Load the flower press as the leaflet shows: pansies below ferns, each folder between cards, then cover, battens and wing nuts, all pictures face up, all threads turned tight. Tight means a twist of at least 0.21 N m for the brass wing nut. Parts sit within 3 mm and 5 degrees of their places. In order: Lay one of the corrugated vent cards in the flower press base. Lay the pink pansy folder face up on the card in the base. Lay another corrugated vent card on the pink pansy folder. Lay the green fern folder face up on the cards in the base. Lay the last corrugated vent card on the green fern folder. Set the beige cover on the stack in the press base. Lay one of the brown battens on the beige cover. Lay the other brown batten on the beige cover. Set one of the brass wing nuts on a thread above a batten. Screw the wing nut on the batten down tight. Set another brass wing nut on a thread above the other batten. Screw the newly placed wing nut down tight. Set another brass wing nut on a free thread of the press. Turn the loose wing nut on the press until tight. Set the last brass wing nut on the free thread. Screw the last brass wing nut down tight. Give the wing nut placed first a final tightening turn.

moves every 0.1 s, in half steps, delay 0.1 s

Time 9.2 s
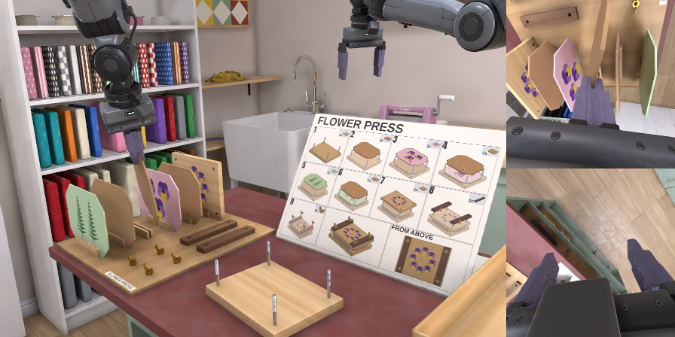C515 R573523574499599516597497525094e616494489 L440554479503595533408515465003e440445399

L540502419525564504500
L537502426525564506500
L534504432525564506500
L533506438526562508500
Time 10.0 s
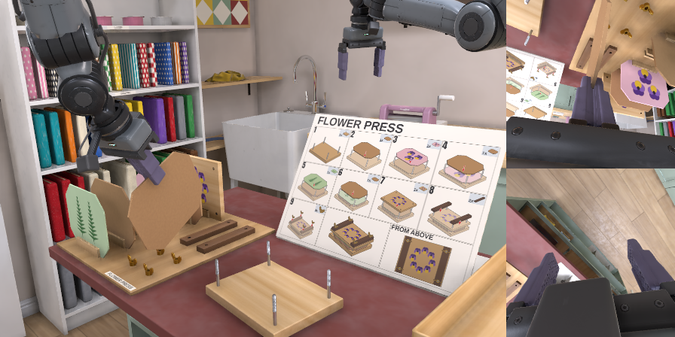C515 R573523574499599516597497525094e616494489 L456556449535580549420498559003e444438371

L533510452534558511500
L534512454534558509500
L536514456534558509500
L536516458536556511500
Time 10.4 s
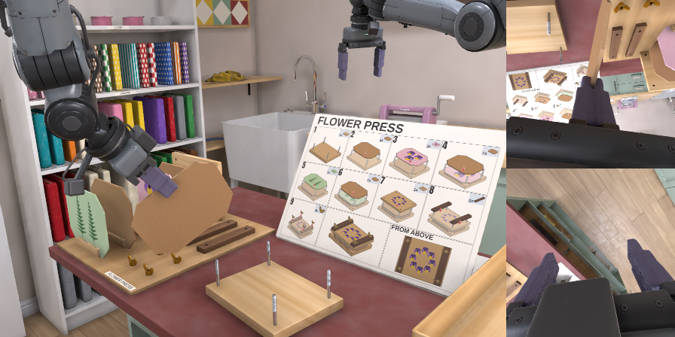C515 R573523574499599516597497525094e616494489 L464558439551571549454474585003e444438371

L538516458540554510500
L540518459542554508500
L543522461542552508500
L545524463545550505500
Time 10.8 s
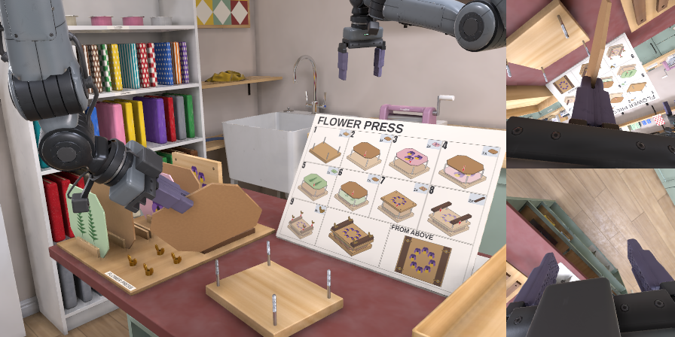C515 R573523574499599516597497525094e616494489 L472562430566561545493446584003e443442376

L549526462547546505500
L551530464549542505500
L550534470547536505500
L549536474543530504500
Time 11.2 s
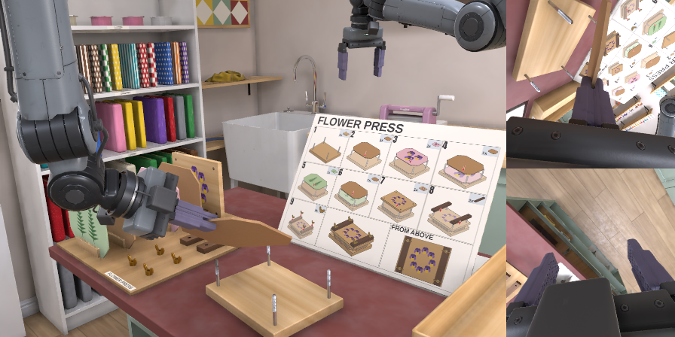C515 R573523574499599516597497525094e616494489 L483568422578548539521420556003e442452384

L542536484539522502500
L535536489533516501500
L526530496522510501500
L516524500514506500500
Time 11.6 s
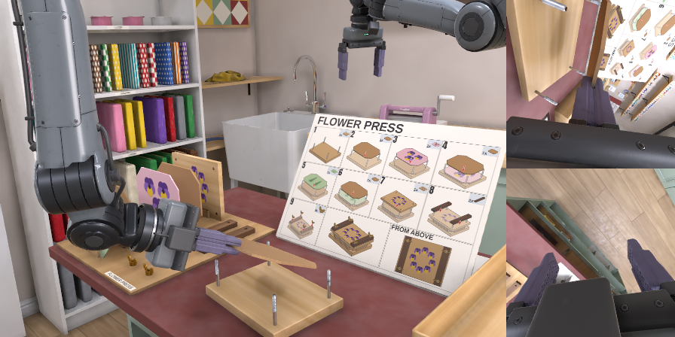C515 R573523574499599516597497525094e616494489 L492576418584538538529409528003e445466390

L508514501508502501500
L502504502
hold
hold
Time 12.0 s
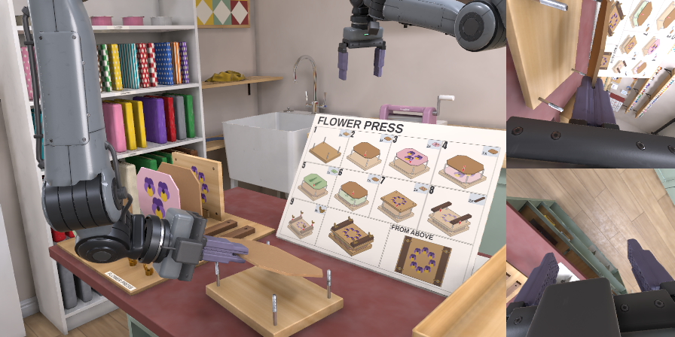C515 R573523574499599516597497525094e616494489 L494579418585537539530407523003e447472391

L507516505
L512532510
L514534512
L507530507
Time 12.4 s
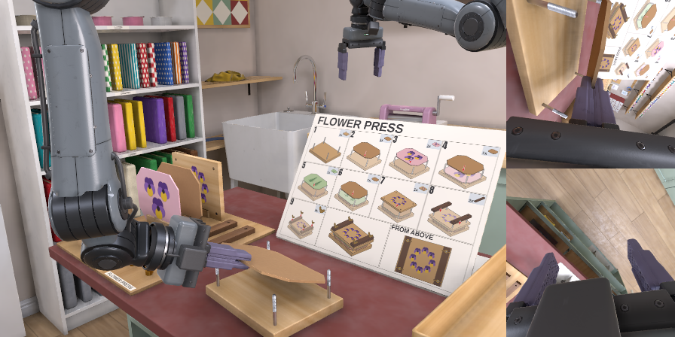C515 R573523574499599516597497525094e616494489 L495583420585536539529407523003e449475391

L500528502
L500524502500498500533
L502514502
hold
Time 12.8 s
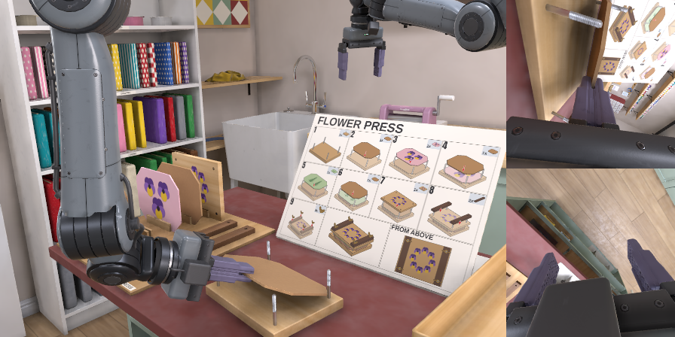C515 R573523574499599516597497525094e616494489 L496589420584536539529407523003e453482391

hold
hold
hold
hold
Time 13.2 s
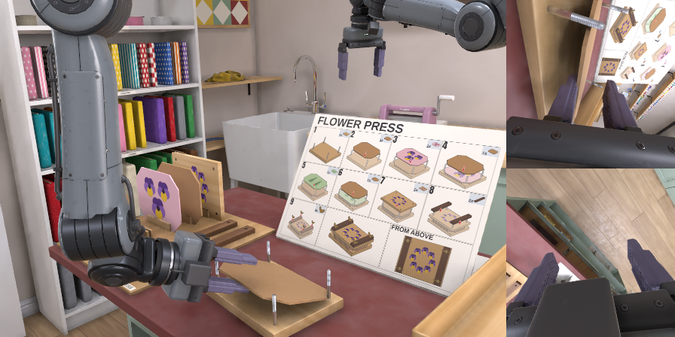C515 R573523574499599516597497525094e616494489 L496589421584537539529407523036e453482391

hold
L498502498
L495510495
L491520491
L491522493
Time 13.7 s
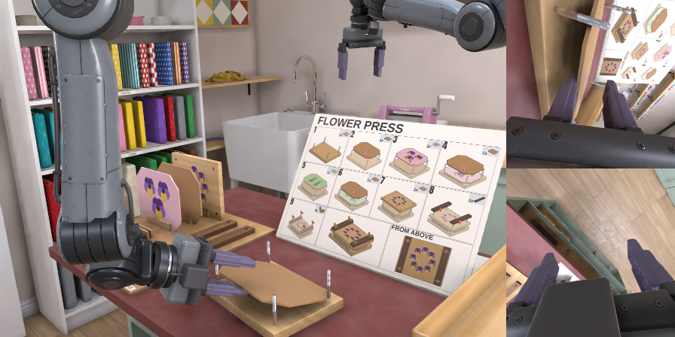C515 R573523574499599516597497525094e616494489 L495590420584537539529407523036e454484391

L491518493
L493510497
L498504498
hold
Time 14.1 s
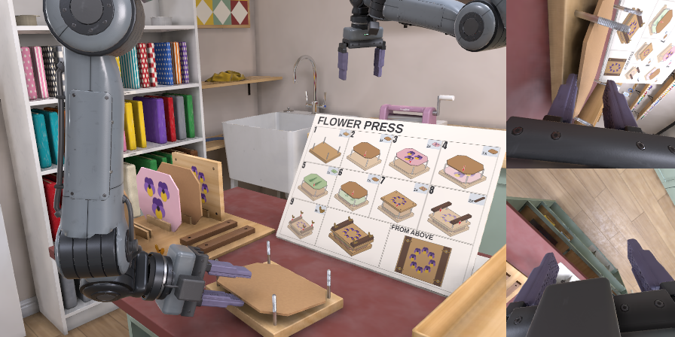C515 R573523574499599516597497525094e616494489 L493594419584536539529407523036e457488389

hold
L484500488
L466500479498498500500
L464488487491486497500
L469474509485472492500
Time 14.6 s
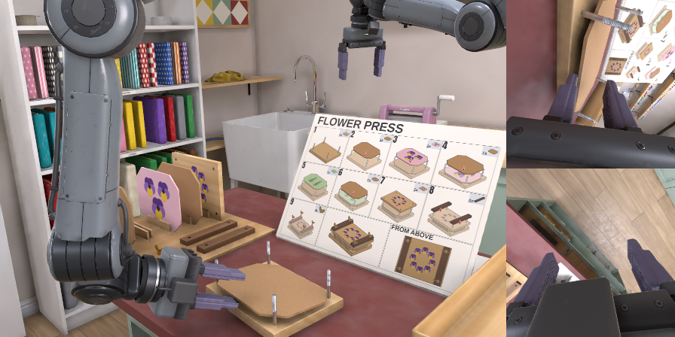C515 R573523574499599516597497525094e616494489 L490594416584537540529407524036e458489387

L466464531476460489500
L461460546470452488500
L456460559466448487500
L458464567465448485500
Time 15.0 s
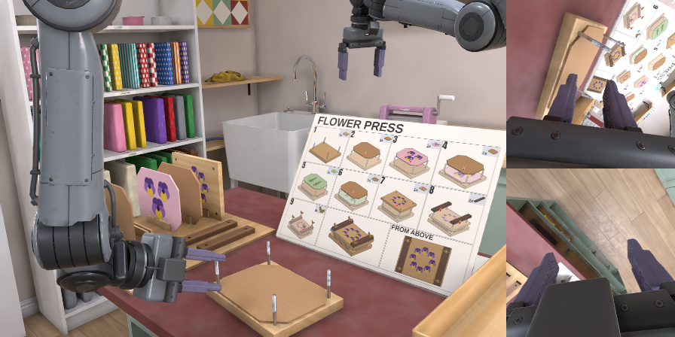C515 R573523574499599516597497525094e616494489 L482587422573540556513412546036e453480381

L458466571467448483500
L460468571467448483500
L462468572467448481500
L463470574467448481500
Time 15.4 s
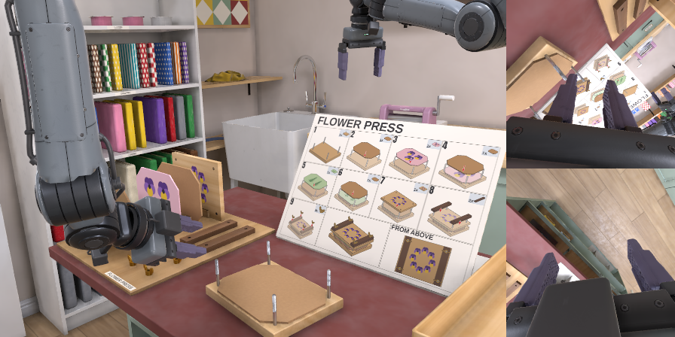C515 R573523574499599516597497525094e616494489 L472578439550550571475430567036e446464379

L465472574469446480500
L465472574471446480500
L467472574472446478500
L467472576472446478500
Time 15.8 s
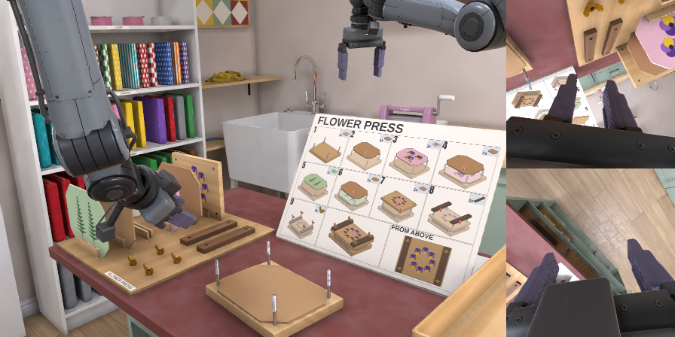C515 R573523574499599516597497525094e616494489 L465573454532559574442450565036e444458380

L469474576474444478500
L469476575475444480500
L469478576477444479500
L469476575477444479500
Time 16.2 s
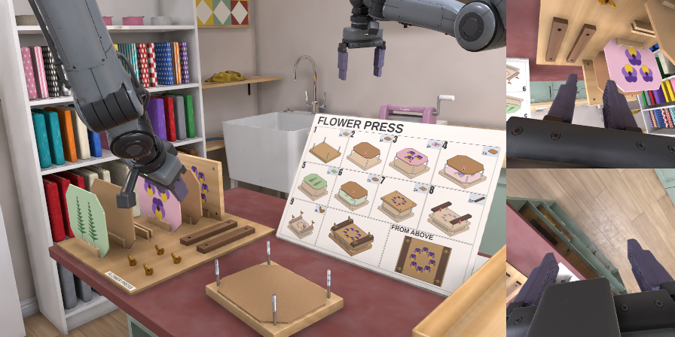C515 R573523574499599516597497525094e616494489 L458567471511570570412474540036e443454382

L471478573477442479500
L471482573479442481500
L473486573479442481500
L473486573477442481500
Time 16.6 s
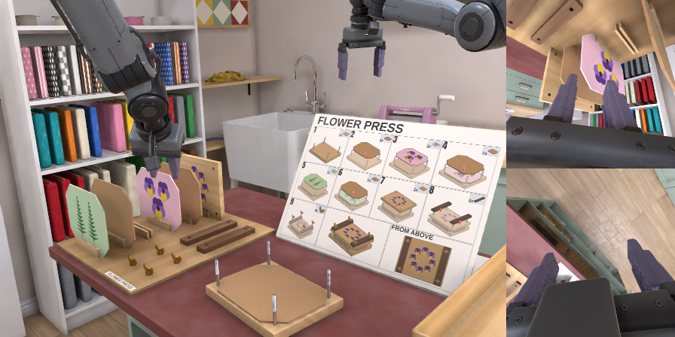C515 R573523574499599516597497525094e616494489 L451562487495581559400492501036e443458388

L472488569475442484500e515548585
L475492564475444484500
L478498558476448485500
L483506547476454487500
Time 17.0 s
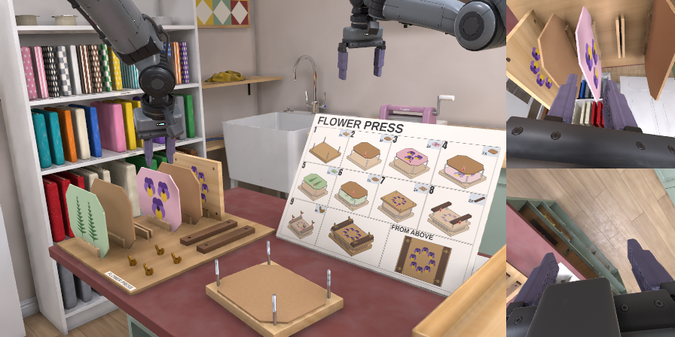C515 R573523574499599516597497525094e616493489 L444559504484592536411503454036e448471411

L489510534480464489500
L491514522482472491500
L494516511487482492500
L497514507491488495500
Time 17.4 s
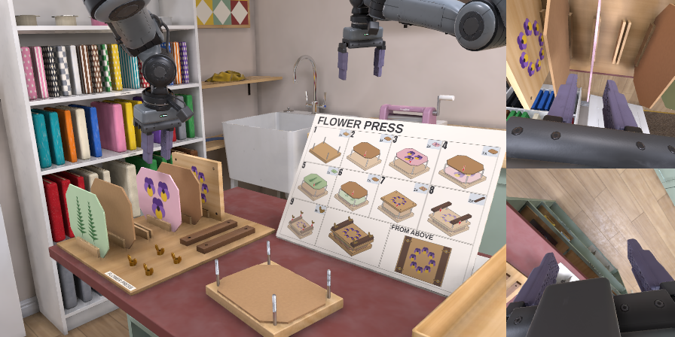C515 R573523574499599516597497525094e616493489 L441561511484597520425501434036e453475425

L498510500
L500504502498498500500
hold
L500500500
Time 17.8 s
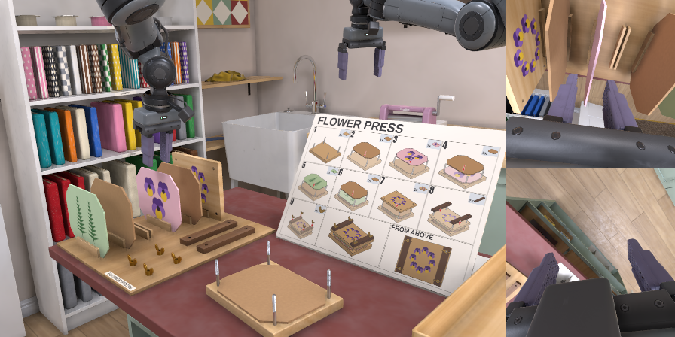C515 R573523574499599516597497525094e616493489 L441563512485598515429500430036e456476430

hold
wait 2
L500500498
hold
hold
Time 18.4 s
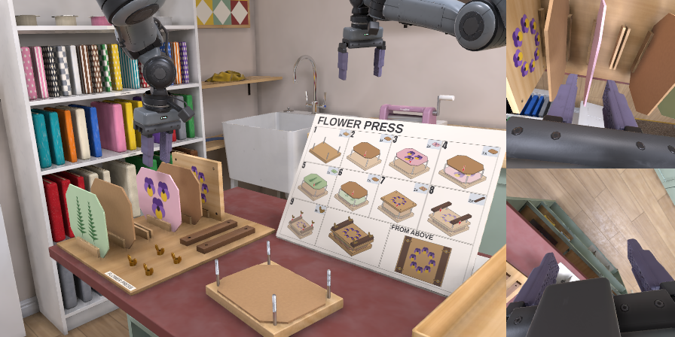C515 R573523574499599516597497525094e616493489 L441563511485598515429500430036e456476430

hold
L496522503
L493542507
L495546507
L495534507
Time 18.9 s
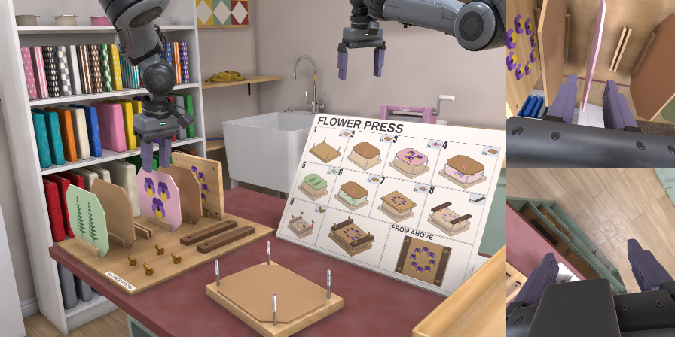C515 R573523574499599516597497525094e616493489 L440568512485598515429500430036e457477432

L496520503
hold
L500500500
L500498500500500500464
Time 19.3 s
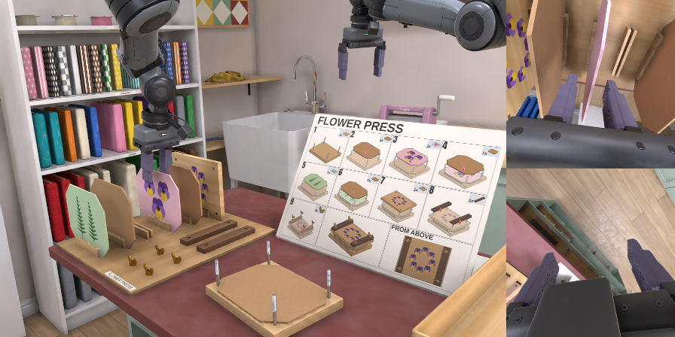C515 R573523574499599516597497525094e616493489 L439573513485598515429500430036e459479433

L500500500
hold
hold
hold
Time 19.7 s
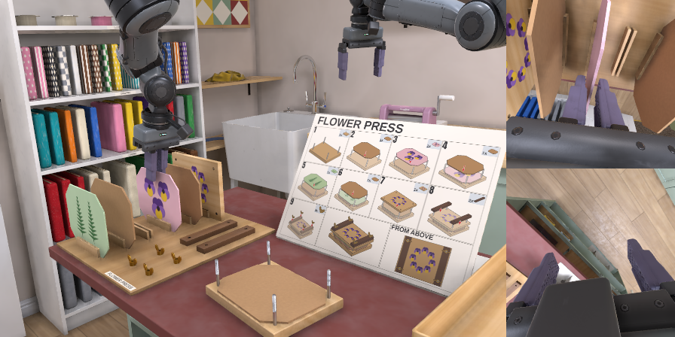C515 R573523574499599516597497525094e616493489 L439573513485598515429500430009e459479433

hold
hold
hold
L500474500
L500448500
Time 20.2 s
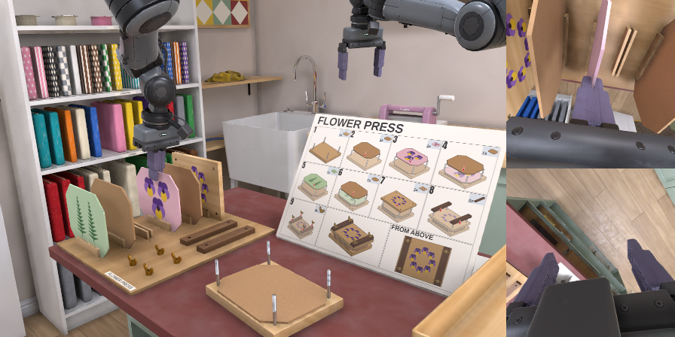C515 R573523574499599516597497525094e616493489 L440572513485598515429500430002e459479433

L498434500502502502500
L501440492502506502500
L503458463509520505500e459474429
L507478436518536509500e446466381
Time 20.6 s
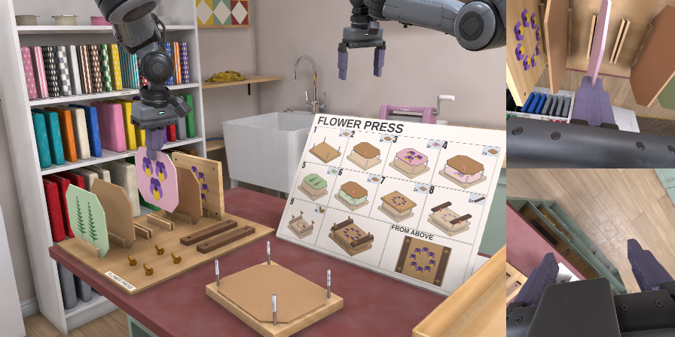C515 R573523574499599516597497525094e616493489 L440559512484597518426500433002e455475429

L515494413522548509500
L526500407523556507500
L531500410524560509500
L536502416524560509500
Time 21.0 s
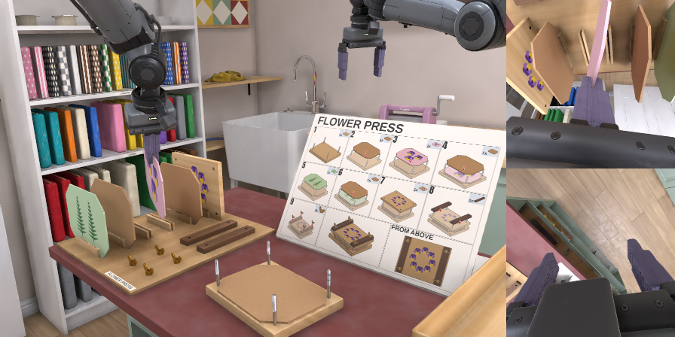C515 R573523574499599516597497525094e616494489 L443557493488592538406502465002e444465401

L538504419524560509500
L539502423524560511500
L538502428524560513500
L538504432526560514500
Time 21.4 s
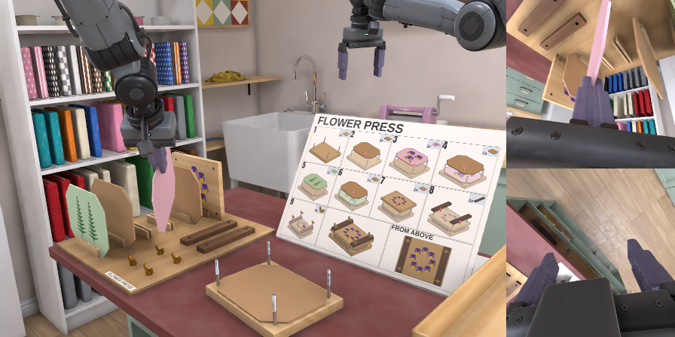C515 R573523574499599516597497525094e616494489 L452558475502583556401497509002e442449384

L541504435526560514500
L541504435526558514500
L541504439528556514500
L541506439528554514500
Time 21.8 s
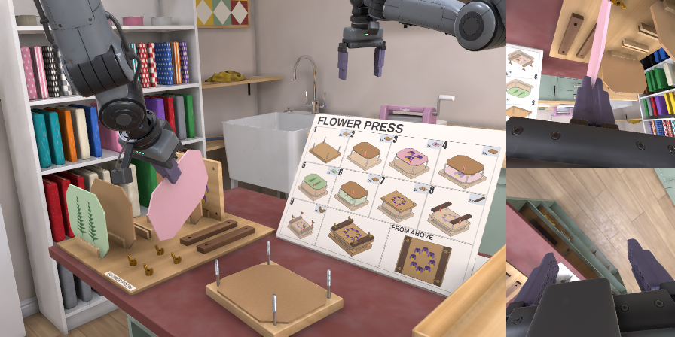C515 R573523574499599516597497525094e616494489 L461558461522572566416480550002e442441379

L542506441531554516500
L542506443533554515500
L544506445533554515500
L542506445535552515500
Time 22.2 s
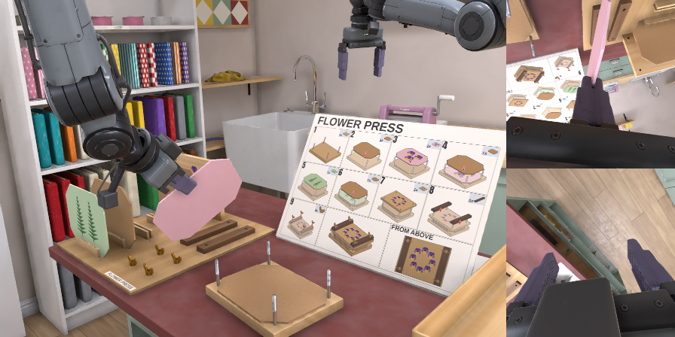C515 R573523574499599516597497525094e616494489 L471560448542560568445457572002e442443378

L540506445537552515500
L540508445537550515500
L540510445539550514500
L541512447539548514500
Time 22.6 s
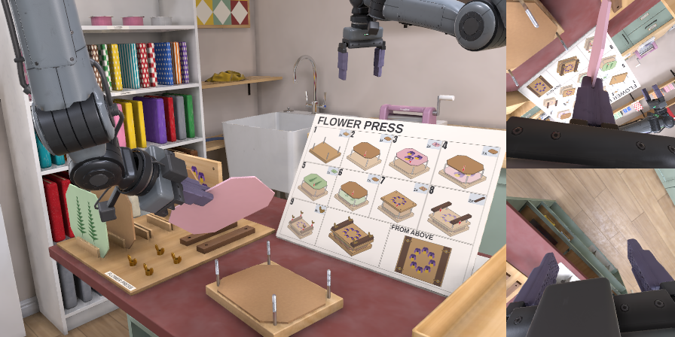C515 R573523574499599516597497525094e616494489 L480561436562547563481432571002e443449377

L537516448541546514500
L535522448541546514500
L532526455538542512500
L529532461534538513500
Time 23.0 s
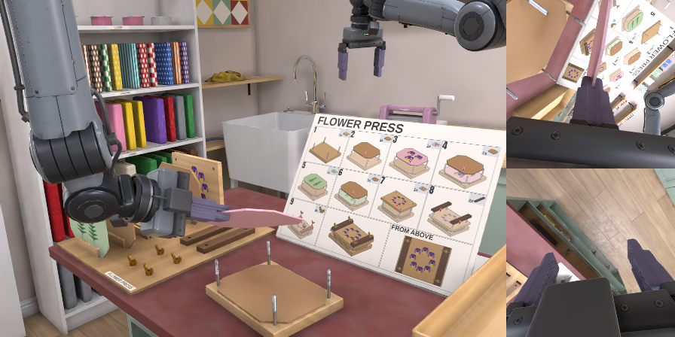C515 R573523574499599516597497525094e616494489 L488565424578537551511413548002e445456377

L524540470528530514500
L517546481522522513500
L515544492514516510500
L510534500507510507500
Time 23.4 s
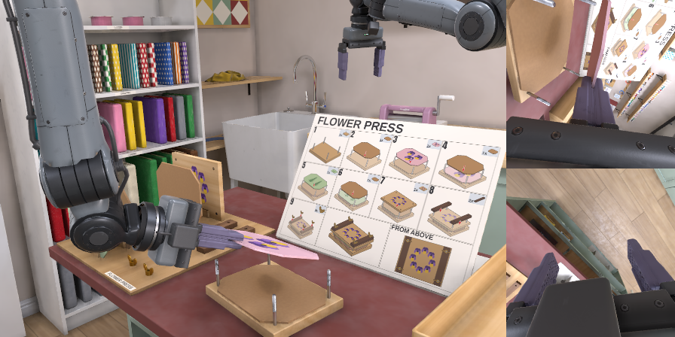C515 R573523574499599516597497525094e616494489 L493574419584536541527407526002e447465380

L505520503
hold
L500500498500500500500
hold
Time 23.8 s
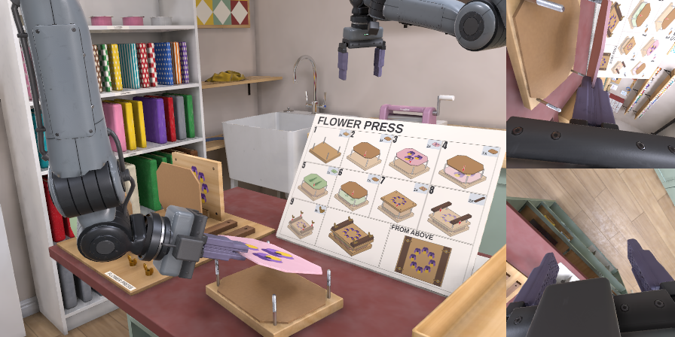C515 R573523574499599516597497525094e616494489 L494578419584537539530407523002e448469381

L500502500
L507516505
L513530508
L513534508
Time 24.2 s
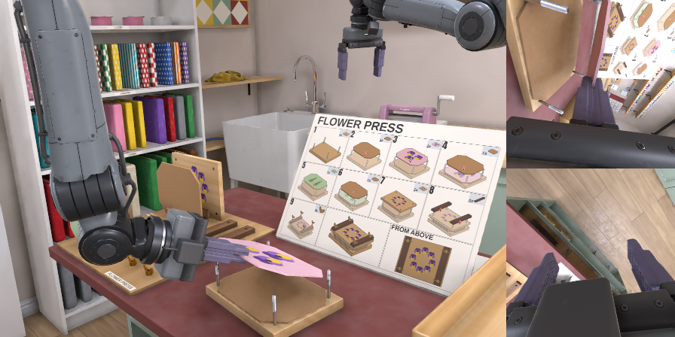C515 R573523574499599516597497525094e616494489 L495580419584537539530407523002e448470382

L507530505
L502526502
L500522500500500500534
L500514500
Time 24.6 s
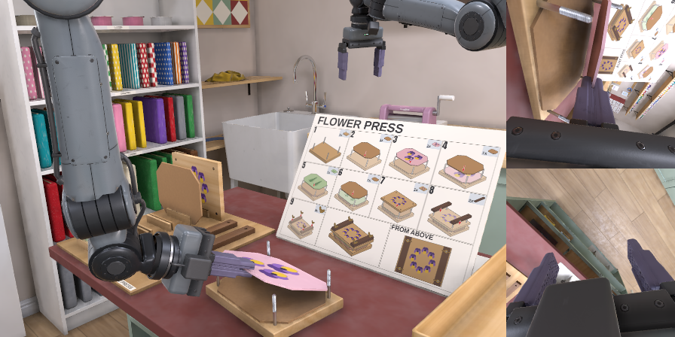C515 R573523574499599516597497525094e616494489 L496587420584536539529407523002e451477383

hold
hold
hold
hold
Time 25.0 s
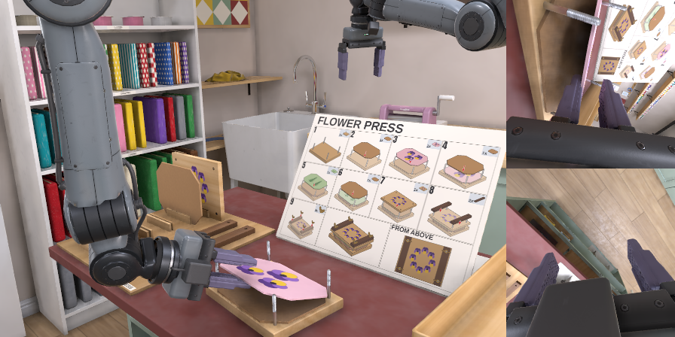C515 R573523574499599516597497525094e616494489 L496588420585536539529407523036e452479383

L498502498
L493510495
L491518493
L491520493
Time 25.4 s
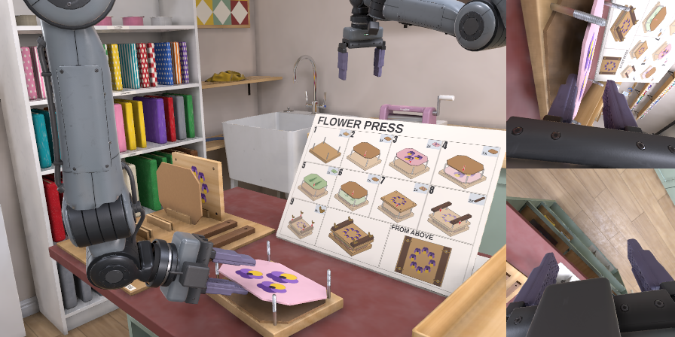C515 R573523574499599516597497525094e616494489 L495589419585536539529407523036e453480383

L491518493
hold
L500504498
hold
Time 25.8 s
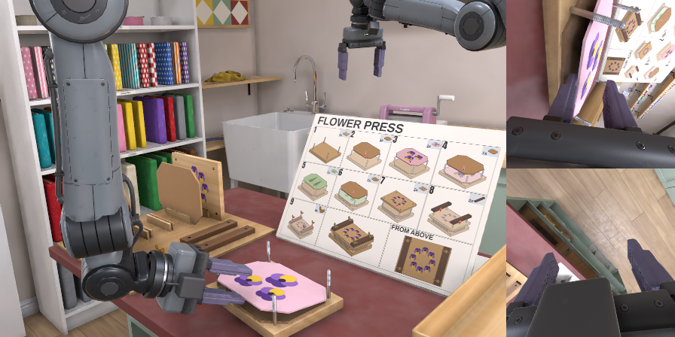C515 R573523574499599516597497525094e616494489 L494592418585536539529407523036e455483384

L500500500
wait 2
L484502488
L467500481500500502500
L455486499495500509500
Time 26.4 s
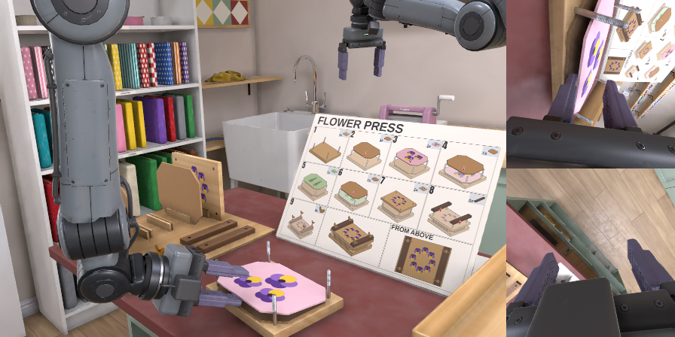C515 R573523574499599516597497525094e616494489 L491593417584537539530407523036e455484383

L450472530490498516500
L442468557487498520500
L442472570483498523500
L438472574481496523500
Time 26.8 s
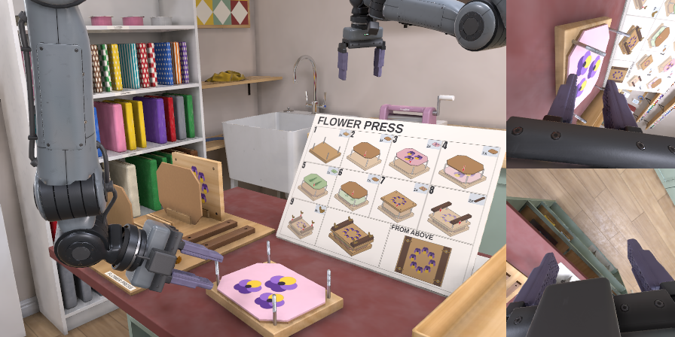C515 R573523574499599516597497525094e616494489 L480587425579550537540414530036e449474385

L436470572481496523500
L436468570482496525500
L436466570480494525500
L435466566480494525500
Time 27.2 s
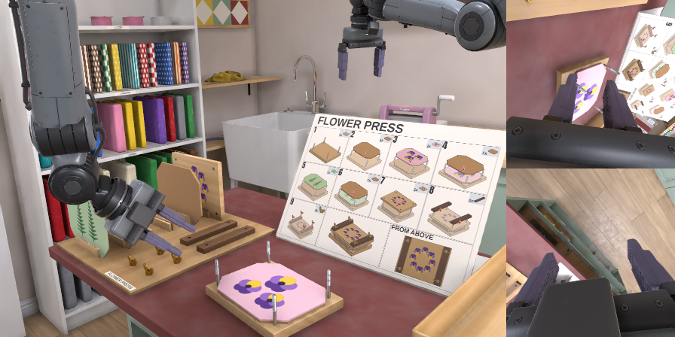C515 R573523574499599516597497525094e616494489 L466580441566568531554428544036e444462390

L433464567480496525500
L433464567480496525500e493478535
L433462567480494527500e494484539
L433462567482494527500
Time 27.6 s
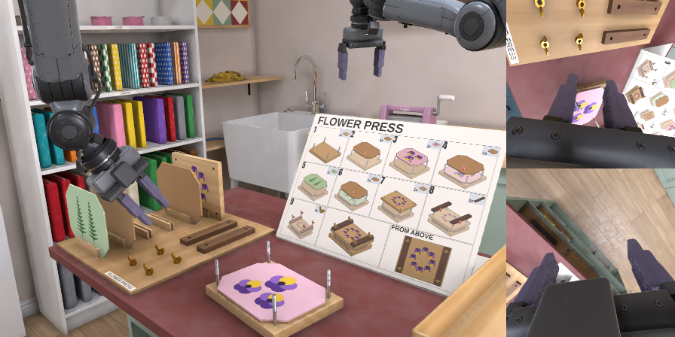C515 R573523574499599516597497525094e616493489 L449571457547586520565450558036e441455397

L433464565482496527500
L434464571482496527500
L434466573484494527500
L434472575484494529500
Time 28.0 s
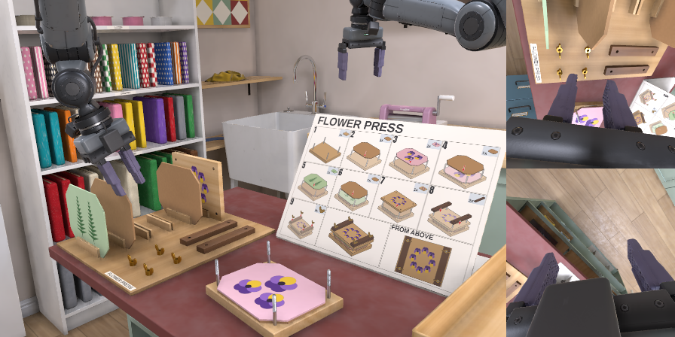C515 R573523574499599516597497525094e616493489 L436564470531595511570470565036e442455406

L437478576486494530500
L445488575488496528500
L451500564490496526500
L467512548495496521500
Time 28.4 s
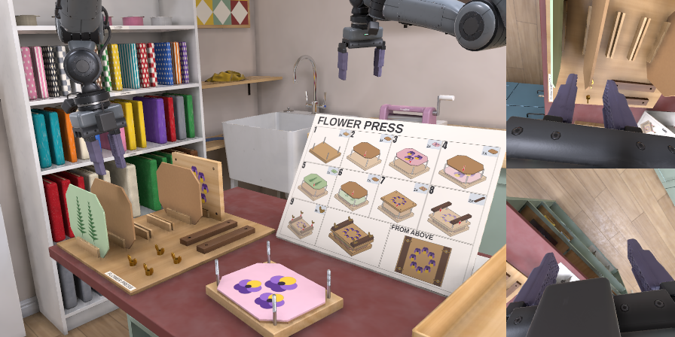C515 R573523574499599516597497525094e616493489 L421560488508600501571493570036e448456430

L482520527498498514500
L492518511499498508500
hold
hold
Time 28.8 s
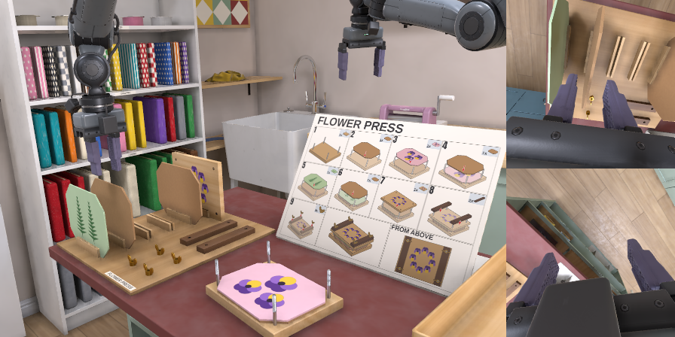C515 R573523574499599516597497525094e616493489 L418562491501600500570499571036e450458435

hold
L498524500498502502500
L498546502
L502550502
L498538500
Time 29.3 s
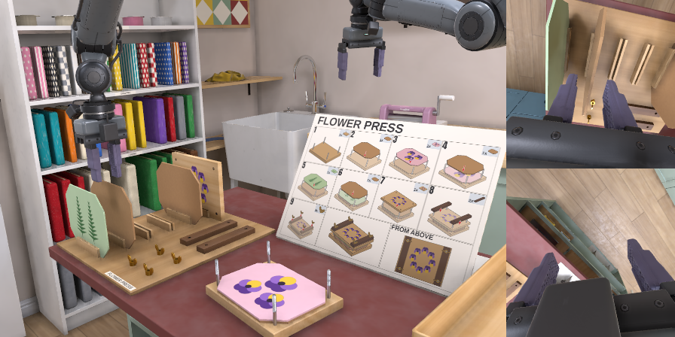C515 R573523574499599516597497525094e616493489 L418569492500600500571500571036e454463439

L498520500
hold
hold
L500502500500502500464
